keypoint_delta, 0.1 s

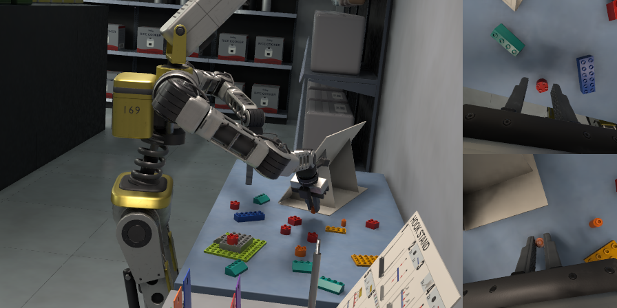R 315 631 1965, 28 86 42, 83 0 -55, 14. L 101 573 2037, 0 100 0, -6 0 -100, 39. Base. Camera 675, 2 23 97, 100 -7 0

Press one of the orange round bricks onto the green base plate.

R471481469499500498478500517 L500500500 B500500500
